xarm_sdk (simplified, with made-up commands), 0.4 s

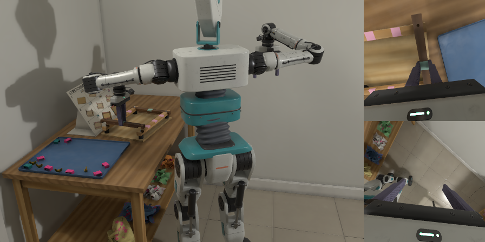R 310 -429 1077, 0 0 -100, 0 -100 0, 128. L 395 401 855, 0 0 -100, -79 61 0, 25. Base. Camera -1529 538 1623, 90 -23 -38, -25 -97 -3
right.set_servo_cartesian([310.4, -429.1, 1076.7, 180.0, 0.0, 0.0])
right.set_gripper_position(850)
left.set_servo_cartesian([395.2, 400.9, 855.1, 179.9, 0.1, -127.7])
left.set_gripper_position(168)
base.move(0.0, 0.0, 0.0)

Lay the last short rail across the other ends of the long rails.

right.set_servo_cartesian([310.2, -429.1, 1076.8, 180.0, 0.0, 0.0])
left.set_servo_cartesian([396.5, 399.6, 828.4, 180.0, 0.2, -127.7])
left.set_gripper_position(5)
base.move(-0.1, 0.0, 0.0)
